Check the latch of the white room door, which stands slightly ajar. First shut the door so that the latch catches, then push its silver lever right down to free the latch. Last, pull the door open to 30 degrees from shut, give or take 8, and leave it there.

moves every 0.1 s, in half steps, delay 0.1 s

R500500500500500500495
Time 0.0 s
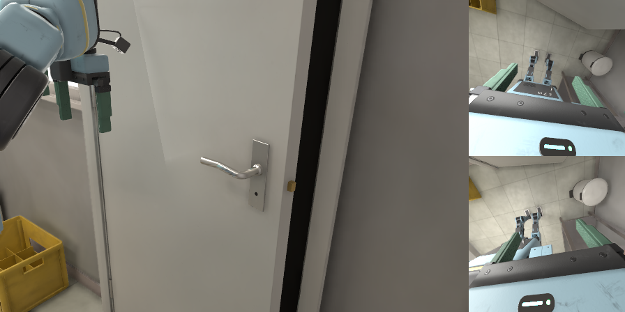C521 R432551413500600501582501443110e437521340 L378550472500600500582500443110e307518493

R504502503502506498500
R509504508504514499492
R520508515511528496500
R532512526519544493496
R543516532526558492500
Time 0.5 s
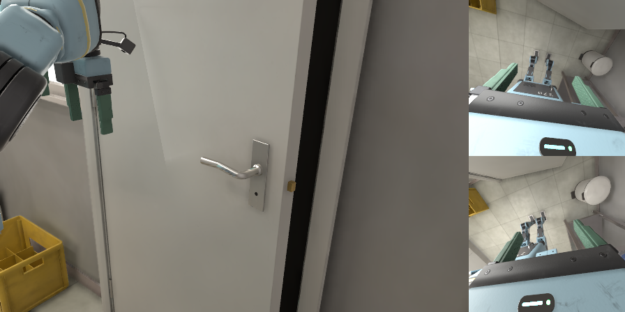C521 R437553416504600509569504427097e437522339 L378550472500600500582500443110e307518493

R551518537528564491497
R556520542528566491500
R561522545530566491496
R565524545532566489500
R567524546530566489497
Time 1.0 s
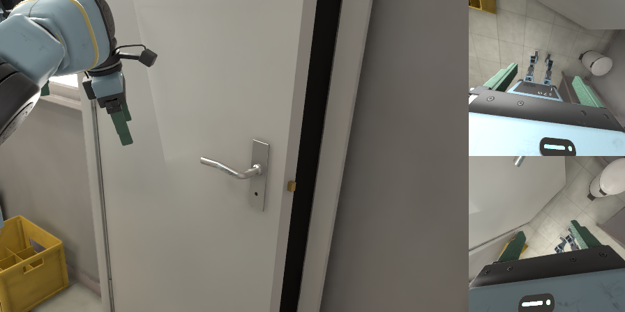C521 R452559428523593527515524404090e435521337 L378550473500600500582500443110e307518493

R571524546530566491500
R573526547530566491496e508490534
R571526546530566491500e527504543
R570524544528566491497e528502551
R561520537524560490500e525502555
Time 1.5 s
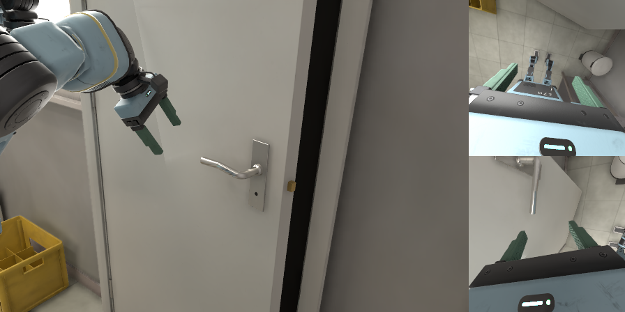C521 R472565440548583528461549422080e438519348 L378550472500600500582500443110e307518493

R548516528520552491497e526508549
R533512520515540494500e522510538
R522508512511526496500e514508525
R511504506505514497500e508504513
R504500503502504498500
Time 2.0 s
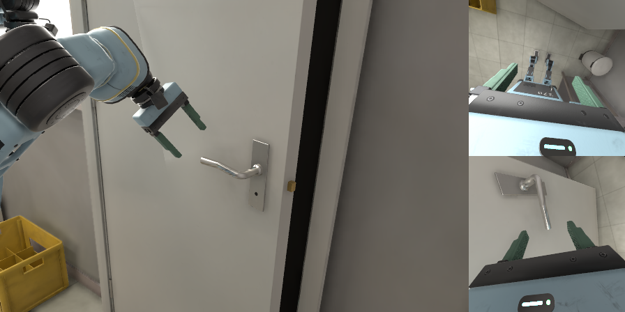C521 R480568445560577520442560445077e443521357 L378550472500600500582500443110e307518493

R500500500
hold
R500500500500500500480
R504506501
R512514500498500500481
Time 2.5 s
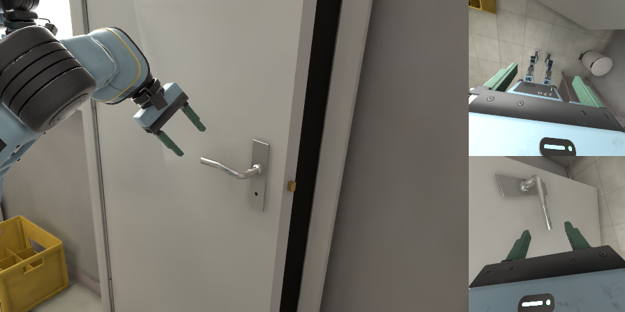C521 R480568445561577520442560445061e443521357 L378550472500600500582500443110e307518493

R526528502
R540542505498502498492
R548552506498502498500
R549554508498500498500
R545550508498500498500
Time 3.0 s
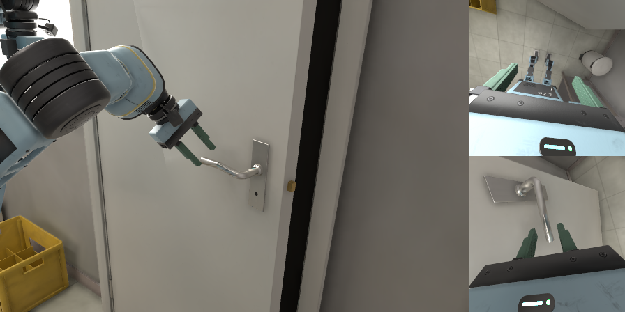C521 R491580446562576518442560445041e448525361 L378550472500600500582500443110e307518493

R535542508498500498495
R525530506
R515520505
R508510503
hold
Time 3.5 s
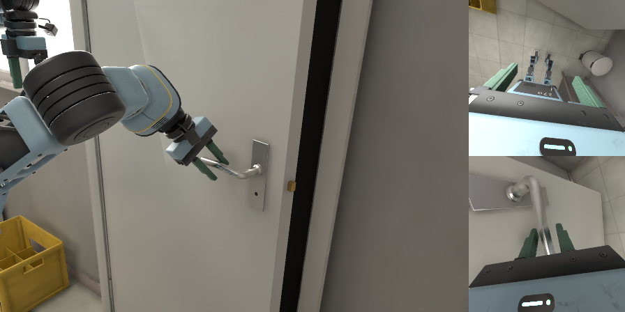C521 R498588448563576517443560444036e450528365 L378550472500600500582500443110e307518493

hold
R500500500500500500464
hold
hold
hold
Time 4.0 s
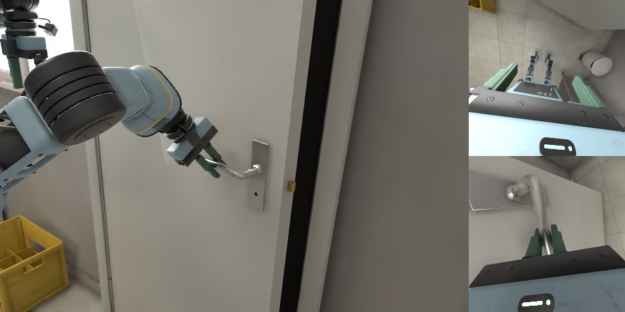C521 R497588448563576517443560444018e450528365 L378550472500600500582500443110e307518493

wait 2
R514500513500496500500
R530500527500494500500
R545500544502490500500
R554500552502488500500
R555500556502488500500e517526545
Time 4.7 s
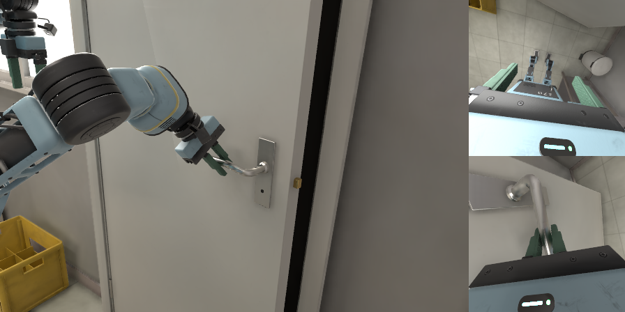C521 R503588453562576520445560442018e452529369 L378550472500600500582500443110e307518493

R550500553502490498500e521536542
R541500545502492498500e518532538
R534500538502494498500
R526500529502496498500
R517500521502496498500
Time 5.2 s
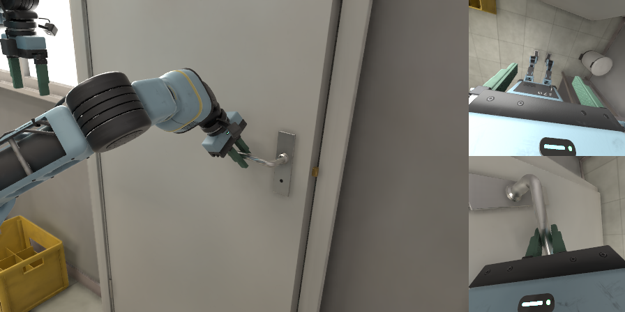C521 R516588466559577526451559436018e456536381 L378550472500600500582500443110e307518493

R513500516
R513500518502498498500
R517500521502498498500
R518500523502496498500e506516513
R516500523e508520513
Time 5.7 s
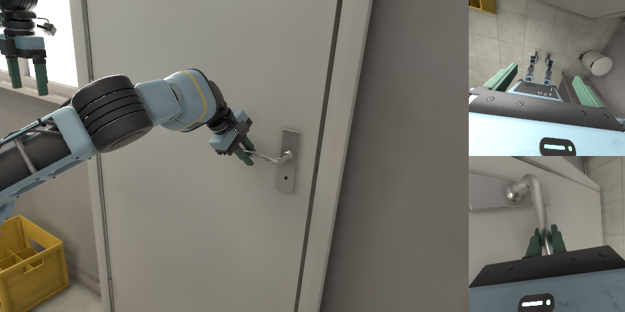C521 R519588470558577528453559435018e456539386 L377550472500600500582500443110e307518493

R511500516502498498500e508518512
R511498518
hold
hold
hold
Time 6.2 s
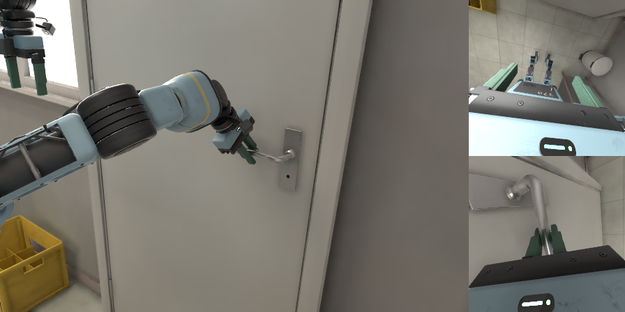C521 R520587471557577528453559434018e457541387 L377550472500600500582500443110e307518493

R507502509502502498500
R500502500
R495502495502504498500
R490502488
hold
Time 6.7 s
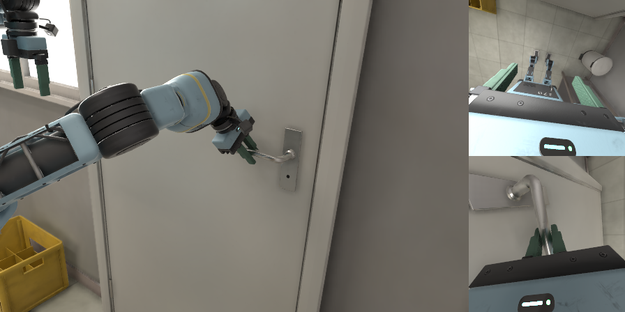C521 R520587471558576528453560435018e457540384 L378550473500600500582500443110e307518493

R491502490500504500500
hold
hold
R495510491493504491500
R499518492487502482500e500504510
R503530492478500472500e506518513
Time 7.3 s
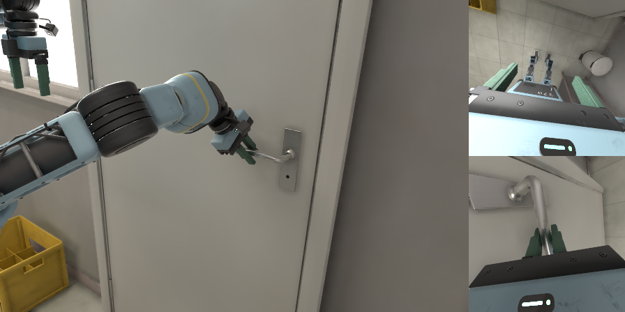C521 R520587471562574527455561435018e457540385 L378550473500600500582500443110e307518493

R509538493473498467500e510528522
R511542494471498465500e511534518
R513542492471498467500e509532520
R516542489471498467500e509532520
R518542487473498469500e507530517
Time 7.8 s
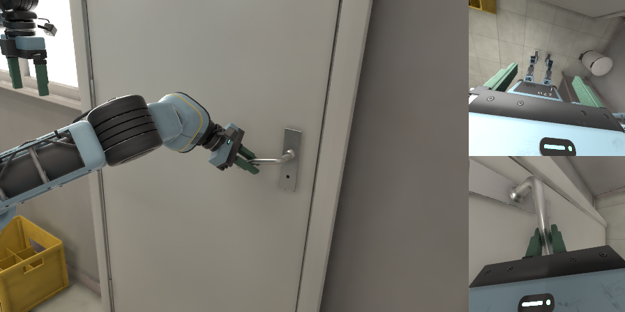C521 R523594469584553511475556421018e459547391 L377550472500600500582500443110e307518493

R521542485473498469500e504526525
R521542483473498469500e500520522
R519538485478498476500e501518520
R516534487482500485500e502518512
R512530490487500494500e500510510
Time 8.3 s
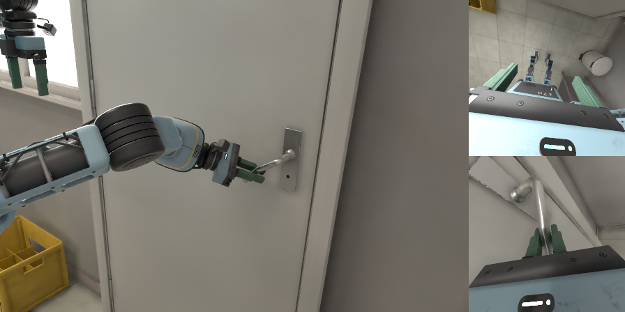C521 R527598467595531504488547412018e459552396 L377550472500600500582500443110e308518493

Re502508502
hold
hold
R502526486
R497526479491502503500
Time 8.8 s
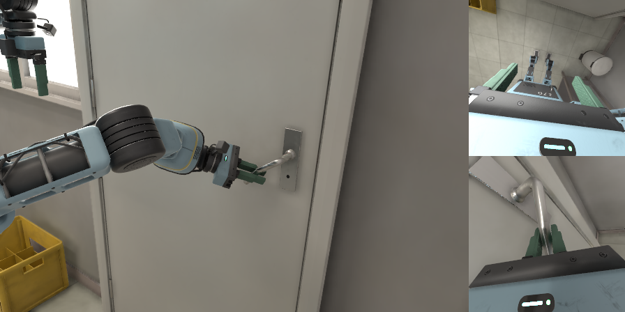C521 R526598466595530504488547412018e459552395 L377550472500600500582500443110e307518493

R487526467491504503500
R477524456493506503500
R461522443497510508500
R448518436502512514500
R432512436510514522500
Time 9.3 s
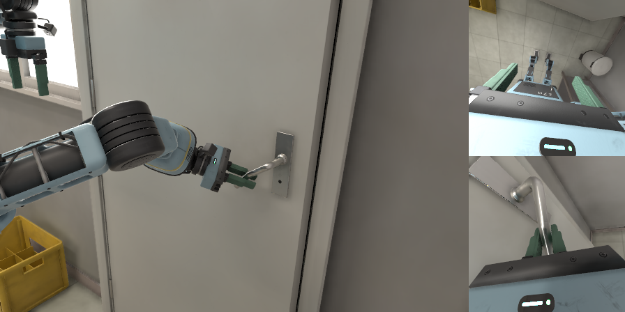C521 R518598457594533498482547414018e460549390 L377550472500600500582500443110e307518493

R420504436519514530500e508490426
R415500439523514532500e507494422
R415498441523514530500e504498428
R414494445524512528500e501502431
R412492447526512529500e499504431
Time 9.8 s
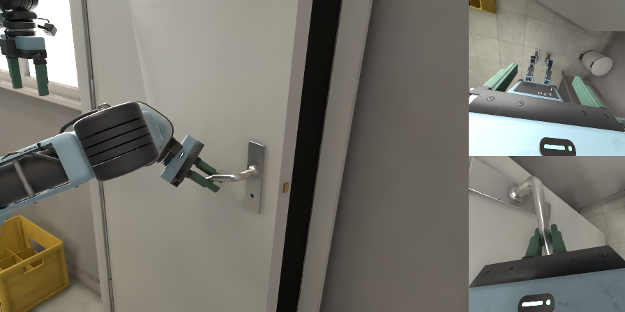C521 R493593440582558495455558432018e460545369 L377550472500600500582500443110e307518493

R411488449526512527500e499508435
R411486451526512525500
R413486453525512522500
R414488455521510518500
R422494458514510511500e486488473
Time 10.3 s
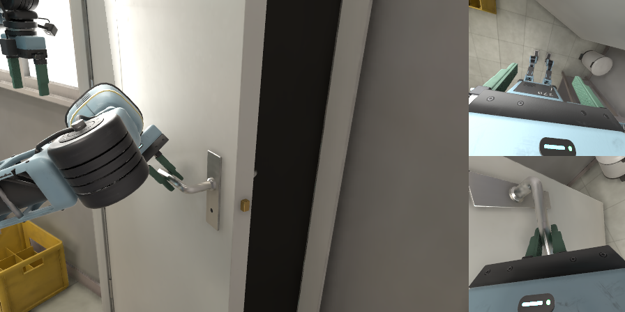C521 R469587427567574502435561455018e459545354 L378550472500600500582500443110e307518493

R431500464505508505500e480468486
R446502473502508502500e479460494
R457502479502506502500e478462496
R470502485e482472497
R481502491500502500500e488480498
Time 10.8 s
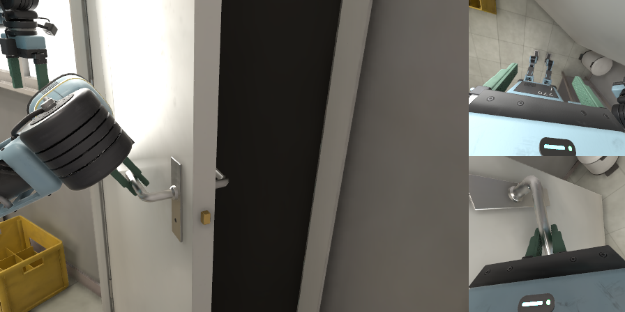C521 R455587419566575498430560461018e454536353 L378550472500600500582500443110e307518493

Re494490497
R498502498
hold
hold
R500502500500498500518
hold
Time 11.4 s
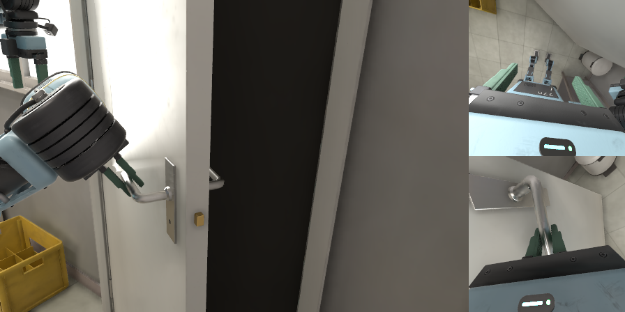C521 R454587419566575498430560462018e453535353 L378550472500600500582500443110e307518493

hold
R500500500
R498498500
R492492501
R484482501500500500506e484472501
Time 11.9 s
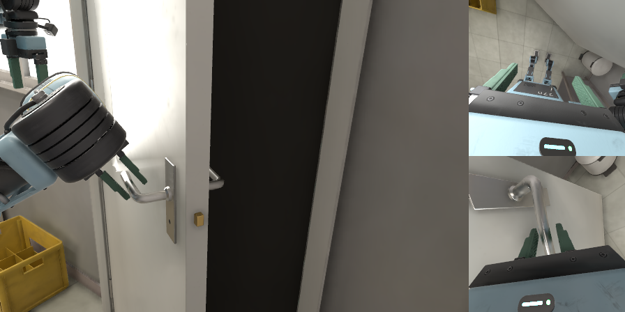C521 R454587419566575498430560461036e453534353 L378550472500600500582500443110e307518493

R471466501e464448500
R457452501500502500518e453440500
R451444500e457450505
R453446502
R465458502
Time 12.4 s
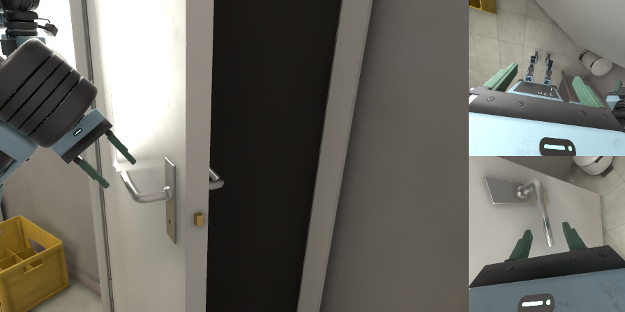C521 R445577419566575498430560461060e444523353 L378550473500600500582500443110e308518493

R476474500
R490488500
R498496500
hold
hold
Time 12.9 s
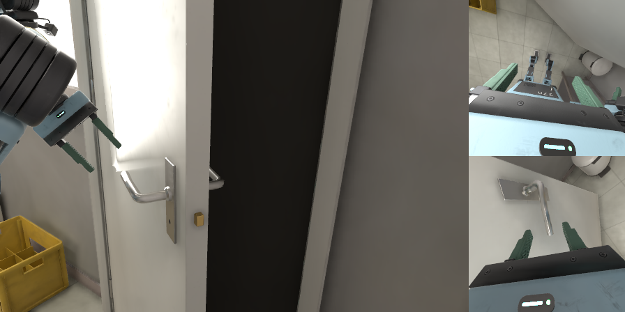C521 R439570419566575498430560461060e439518353 L378550472500600500582500443110e307518493

hold
hold
hold
hold
hold
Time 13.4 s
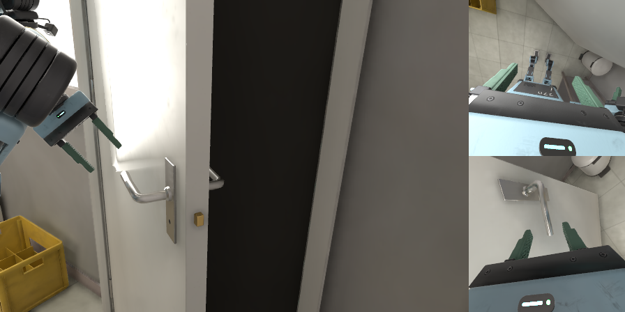C521 R439570419566575498430560461060e440518353 L378550472500600500582500443110e307518493

hold
hold
hold
hold
hold
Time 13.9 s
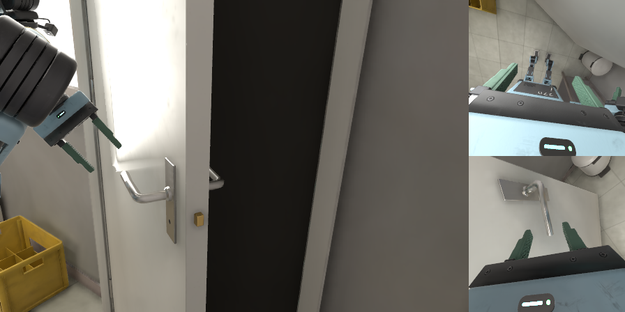C521 R439570419566575498430560461060e440518353 L378550472500600500582500443110e307518493

done
